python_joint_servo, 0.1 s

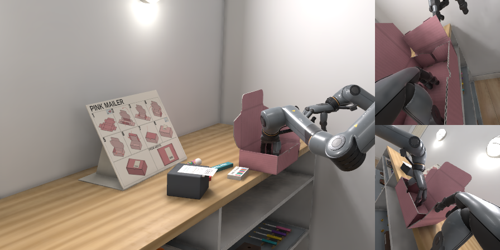R joints -8 21 -4 133 50 -65 -24, 489 -158 962, 27 29 -92, 67 63 40, 81, tips 19 -31 113, 28 93 126, 6 41 64, -13 49 116. L joints 27 32 -36 101 57 -66 -17, 549 59 869, -6 -4 -100, -48 88 0, 91, tips 17 6 124, 28 -100 125, 6 -101 124, -17 -100 121. Torso joints 702. Base. Camera -73 1748 1406, 50 -84 -22, -86 -52 2
right.servo_j([-0.146, 0.371, -0.072, 2.313, 0.877, -1.143, -0.424])
right.gripper.move(0.081)
right.move_thumb(0.019, -0.031, 0.113)
right.move_index(0.028, 0.093, 0.126)
right.move_middle(0.006, 0.041, 0.064)
right.move_ring(-0.013, 0.049, 0.116)
left.servo_j([0.464, 0.561, -0.624, 1.758, 0.992, -1.159, -0.302])
left.gripper.move(0.091)
left.move_thumb(0.017, 0.006, 0.124)
left.move_index(0.028, -0.100, 0.125)
left.move_middle(0.006, -0.101, 0.124)
left.move_ring(-0.017, -0.100, 0.121)
torso.move(0.702)
base.move(0.000, 0.000, 0.000)

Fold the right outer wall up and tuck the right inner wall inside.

right.servo_j([-0.114, 0.311, -0.159, 2.319, 0.708, -1.171, -0.238])
right.gripper.move(0.083)
right.move_index(0.029, 0.099, 0.124)
right.move_middle(0.006, 0.040, 0.065)
left.servo_j([0.483, 0.551, -0.643, 1.721, 0.998, -1.183, -0.300])
left.move_index(0.029, -0.100, 0.125)
left.move_middle(0.006, -0.101, 0.126)
left.move_ring(-0.018, -0.100, 0.121)
